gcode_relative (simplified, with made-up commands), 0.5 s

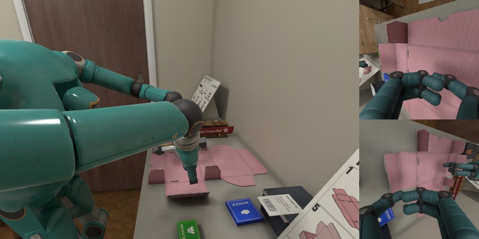R 493 -181 121, 12 57 -81, -8 82 57, 2, tips 0 -37 136, 12 -18 112, -12 -18 112. L 470 -15 56, 0 -61 -79, 0 79 -61, 0, tips 0 31 129, 12 21 97, -12 21 97. Base. Camera 430 -646 425, 8 94 -33, 100 -9 -2

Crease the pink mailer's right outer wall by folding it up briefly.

T1 G91 G1 X0.0 Y0.0 Z0.0 A0.0 B0.0 C0.0 S126.1
T1 M100 (thumb) 0.0 -27.5 2.1
T1 M100 (index) 0.0 69.6 7.8
T1 M100 (middle) 0.0 69.6 7.8
